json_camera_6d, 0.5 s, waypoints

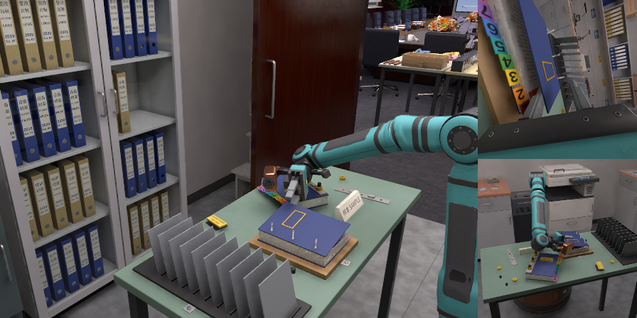R 156 133 1261, -36 59 -73, -17 -80 -57, 46. Base. Camera 695, 0 -93 -38
{"arm": {"position": [0.156, 0.133, 1.261], "rotation": [0.918, 0.077, -0.389, -0.173, -0.805, -0.568], "gripper": 0.046}, "base": [0.000, 0.000, 0.000]}

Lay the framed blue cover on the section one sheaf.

{"arm": {"position": [0.187, 0.120, 1.300], "rotation": [0.912, 0.057, -0.407, -0.235, -0.741, -0.629], "gripper": 0.046}, "base": [0.000, 0.000, 0.000]}
